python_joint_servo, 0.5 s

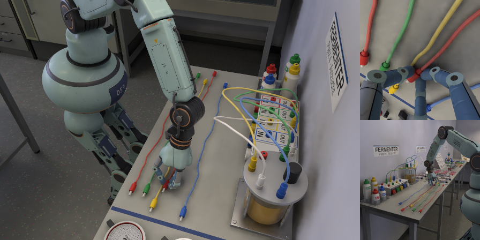R joints 32 49 91 -25 35 -16, 410 -360 13, -14 -27 -95, 99 6 -16, 7, tips 0 -19 145, 7 5 143, -6 5 144. Torso joints 289. Base. Camera 602 -827 756, -23 69 -69, 95 31 -1
arm.servo_j([0.554, 0.859, 1.591, -0.429, 0.608, -0.278])
arm.gripper.move(0.007)
arm.move_thumb(0.000, -0.019, 0.145)
arm.move_index(0.007, 0.005, 0.143)
arm.move_middle(-0.006, 0.005, 0.144)
torso.move(0.289)
base.move(0.000, 0.000, 0.000)

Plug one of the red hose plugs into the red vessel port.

arm.servo_j([0.565, 0.799, 1.630, -0.390, 0.604, -0.312])
arm.gripper.move(0.022)
arm.move_thumb(0.000, 0.011, 0.128)
arm.move_index(-0.021, -0.012, 0.117)
arm.move_middle(0.023, -0.013, 0.116)
